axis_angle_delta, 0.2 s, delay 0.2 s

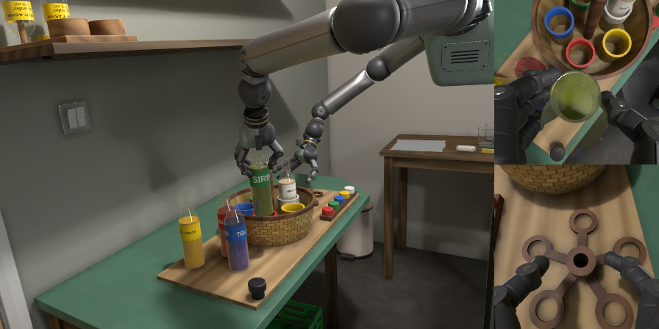R 577 -166 91, 9 73 -68, 99 -13 -1, 58, tips 0 -39 145, 23 103 129, 0 37 147, -23 102 130. L 527 305 283, 21 -41 -89, -89 -45 0, 47, tips 0 32 144, 23 -24 146, 0 -33 147, -23 -25 147. Camera 106 1218 564, 43 -86 -26, -90 -42 -9

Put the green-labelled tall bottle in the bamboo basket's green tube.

right position: 0.0 0.0 -0.1; rotation: -0.79 0.61 -0.03 0.1; gripper: 5.8; thumb: 0.0 0.0 0.0; index: 0.0 0.0 0.1; middle: 0.0 0.0 0.0; ring: 0.0 0.2 -0.1
left position: 6.6 -7.7 1.3; rotation: -0.03 -0.01 -1.00 10.3; gripper: 3.2; thumb: 0.0 -3.1 -1.2; index: 0.0 1.8 -0.6; middle: 0.0 1.9 -0.4; ring: 0.0 2.0 -0.6
